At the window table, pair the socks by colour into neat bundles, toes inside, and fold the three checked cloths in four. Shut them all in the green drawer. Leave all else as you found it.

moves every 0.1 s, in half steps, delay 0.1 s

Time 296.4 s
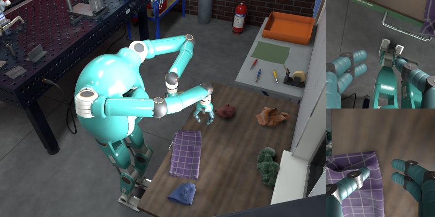C544 R547798527501600500598499482033t500474646i512525647m488525646e486728484 L503802558500600500483500401043t500531646i512471647m488471647e529728626

hold
L499500503500500500500
hold
hold
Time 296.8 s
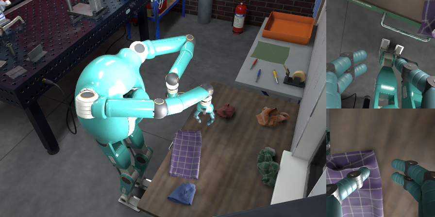C544 R547798526501600500598499482033t500474646i512525647m488525646e487728484 L504802558500600500482500402043t500531646i512471647m488471647e530728626

hold
hold
hold
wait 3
R497508499500498500500t500503500i500498500m500498500
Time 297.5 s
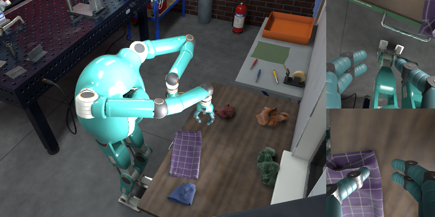C544 R547799526501600500598500482033t500474646i512525647m488525646e487728484 L504802558500600500482500402043t500531646i512471647m488471647e530728626

R492518497500496500500t500504499
R488530495500496500500t500511496i500492498m500492498
R485538492500494500500t500504499i500498500m500498500
R483544493500492500500t500509497i500493498m500493498
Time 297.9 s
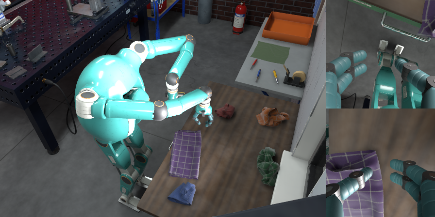C544 R545803526500600500599500484022t500481644i512520646m488520646e486730482 L504802558500600500482500402043t500531646i512471647m488471647e530728626

R484544494500492500500t500496502i500501501m500501501
R483542493498492501500
R485538492498494501500
R491532495500496500500
